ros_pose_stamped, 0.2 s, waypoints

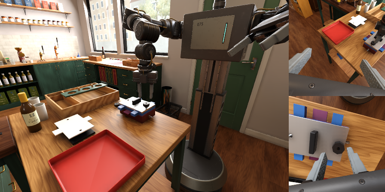R 558 -126 135, 0 -1 -100, -45 89 -1, 46. L 532 232 360, 64 -50 -58, -72 -66 -22, 110. Camera 1011 280 382, -68 -62 -38, -67 74 -2
right_pose: {position: {x: 0.5584, y: -0.1256, z: 0.1355}, orientation: {x: 0.231, y: -0.973, z: 0.004, w: 0.001}}
right_gripper: {position: 0.0456}
left_pose: {position: {x: 0.5324, y: 0.2322, z: 0.3601}, orientation: {x: 0.794, y: -0.403, z: 0.447, w: 0.091}}
left_gripper: {position: 0.1100}

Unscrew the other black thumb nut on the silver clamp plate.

right_pose: {position: {x: 0.5585, y: -0.1205, z: 0.1233}, orientation: {x: 0.208, y: -0.978, z: 0.002, w: 0.000}}
left_pose: {position: {x: 0.5325, y: 0.2312, z: 0.3603}, orientation: {x: 0.794, y: -0.402, z: 0.447, w: 0.091}}
